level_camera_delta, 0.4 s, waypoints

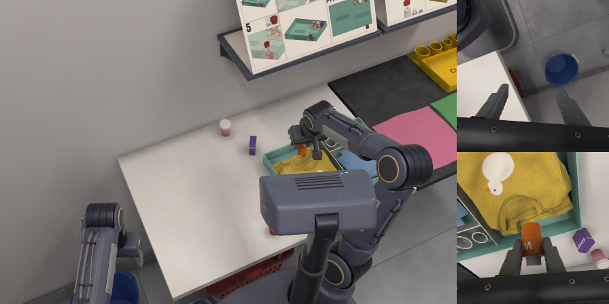R 205 1143 922, -8 94 33, -98 -2 -19, 29. L -292 1101 510, 0 100 0, -100 0 0, 70. Base. Camera 1274, -2 79 62, 100 2 0

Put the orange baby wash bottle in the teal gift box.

R597513570530458514471 L500500500 B500500500
